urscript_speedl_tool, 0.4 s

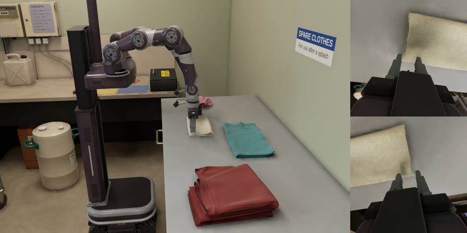R 80 691 1501, -1 100 0, 0 0 -100, 38. L 81 692 1727, -1 100 1, 1 1 -100, 38. Base. Camera 1534, -1 38 92, 100 2 0

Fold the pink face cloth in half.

speedl(in_tool([-0.002, 0.031, -0.101, 0.00, 0.00, 0.00]), a=5) # right
rq_move(151) # right
speedl(in_tool([-0.002, -0.034, -0.101, 0.00, 0.00, 0.00]), a=5) # left
rq_move(152) # left
set_base([0.000, 0.000, 0.000])
